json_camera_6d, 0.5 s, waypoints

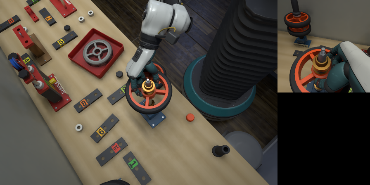R 29 -11 616, 33 71 62, -86 50 -12, 27, tips 14 17 124, 14 74 125, 6 45 63, -10 43 56, -22 42 51. Base. Camera 1626, -8 -36 -93
{"arm": {"position": [0.029, -0.011, 0.616], "rotation": [0.395, 0.492, -0.776, -0.858, 0.499, -0.120], "gripper": 0.027, "thumb": [0.014, 0.017, 0.124], "index": [0.014, 0.074, 0.125], "middle": [0.006, 0.045, 0.063], "ring": [-0.010, 0.043, 0.056], "little": [-0.022, 0.042, 0.051]}, "base": [0.000, 0.000, 0.000]}

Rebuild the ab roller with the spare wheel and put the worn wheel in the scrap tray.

{"arm": {"position": [0.036, 0.021, 0.700], "rotation": [0.384, 0.498, -0.777, -0.866, 0.487, -0.115], "gripper": 0.012, "thumb": [0.018, 0.046, 0.117], "index": [0.019, 0.045, 0.117], "middle": [0.006, 0.044, 0.063], "ring": [-0.010, 0.042, 0.056], "little": [-0.021, 0.041, 0.052]}, "base": [0.000, 0.000, 0.001]}
